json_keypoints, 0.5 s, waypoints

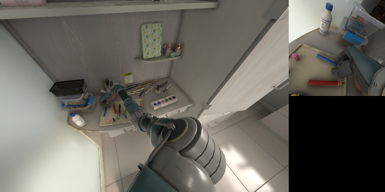R 624 -252 19, -14 17 -98, 77 64 0, 14, tips 15 27 124, 15 67 125, 6 44 75, -10 40 66, -22 39 59. Base. Head -53 47. Camera 101 -67 656, 41 -54 -74, -80 -60 0
{"arm": {"points": [641.3, -272.5, 136.1, 611.2, -263.1, 19.1, 637.0, -241.7, 19.0], "thumb": [14.7, 26.6, 124.5], "index": [15.3, 66.7, 125.2], "middle": [6.4, 43.6, 74.7], "ring": [-9.8, 40.5, 65.9], "little": [-21.6, 39.1, 59.3]}, "base": [0.0, 0.0, 0.000], "head": [-0.924, 0.825]}

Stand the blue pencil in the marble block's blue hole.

{"arm": {"points": [641.3, -272.6, 134.5, 614.4, -260.5, 17.5, 634.0, -244.1, 17.4], "thumb": [15.1, 32.7, 124.5], "index": [15.3, 63.2, 125.2], "middle": [6.3, 43.5, 74.7], "ring": [-9.8, 40.4, 65.8], "little": [-20.8, 39.1, 58.5]}, "base": [-0.2, 0.0, -0.001]}
